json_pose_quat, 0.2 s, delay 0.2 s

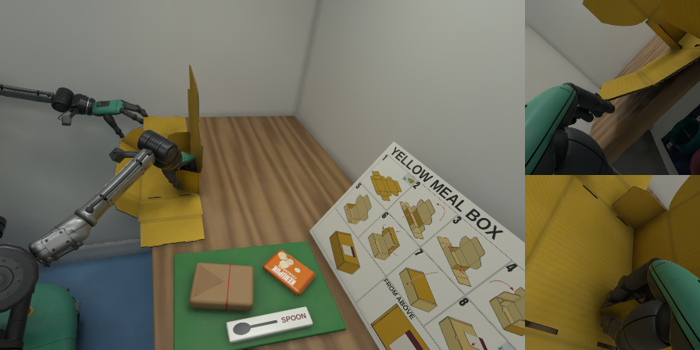R 602 25 818, 18 -3 -98, 33 94 4, 0, tips 16 44 121, 21 58 125, 5 53 123, -12 54 122, -23 53 109. L 506 396 814, 61 1 -79, -77 24 -59, 94, tips 15 9 124, 21 -98 127, 2 -103 125, -12 -103 122, -28 -102 104. Base. Camera 499 -641 1350, 39 72 -58, 91 -39 13
{"right": {"position": [0.602, 0.025, 0.818], "rotation": [0.089, 0.171, 0.981, 0.002], "gripper": 0.000, "thumb": [0.016, 0.044, 0.121], "index": [0.021, 0.058, 0.125], "middle": [0.005, 0.053, 0.123], "ring": [-0.012, 0.054, 0.122], "little": [-0.023, 0.053, 0.109]}, "left": {"position": [0.506, 0.396, 0.814], "rotation": [0.256, -0.583, 0.746, -0.195], "gripper": 0.094, "thumb": [0.015, 0.009, 0.124], "index": [0.021, -0.098, 0.127], "middle": [0.002, -0.103, 0.125], "ring": [-0.012, -0.103, 0.122], "little": [-0.028, -0.102, 0.104]}, "base": [0.000, 0.000, 0.000]}

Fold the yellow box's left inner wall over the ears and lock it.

{"right": {"position": [0.600, 0.024, 0.796], "rotation": [0.073, 0.165, 0.984, -0.013], "thumb": [0.019, 0.068, 0.108], "index": [0.020, 0.040, 0.118], "middle": [0.005, 0.049, 0.121], "little": [-0.027, 0.055, 0.109]}, "left": {"position": [0.511, 0.339, 0.876], "rotation": [0.196, -0.581, 0.745, -0.262], "gripper": 0.096, "index": [0.021, -0.106, 0.124], "middle": [0.004, -0.102, 0.126]}}
